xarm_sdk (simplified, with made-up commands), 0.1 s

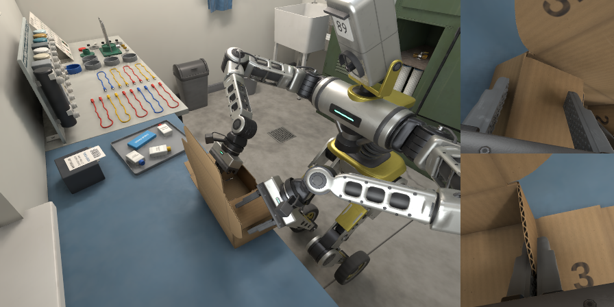R 538 -117 827, 61 0 -79, 0 -100 0, 3. L 540 100 890, 65 -40 -65, 0 -85 52, 59. Base. Camera 764 422 1428, -38 -67 -64, -86 51 -2
right.set_servo_cartesian([537.8, -117.1, 826.9, 179.9, -38.0, -0.2])
right.set_gripper_position(20)
left.set_servo_cartesian([539.8, 100.2, 889.8, 141.4, -33.5, 23.8])
left.set_gripper_position(459)
base.move(0.0, 0.0, 0.0)

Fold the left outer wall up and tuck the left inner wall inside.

right.set_servo_cartesian([537.8, -117.2, 814.0, 180.3, -37.9, 0.4])
right.set_gripper_position(0)
left.set_servo_cartesian([540.5, 93.6, 866.1, 154.0, -35.8, 16.1])
left.set_gripper_position(379)
base.move(0.1, 0.0, 0.0)
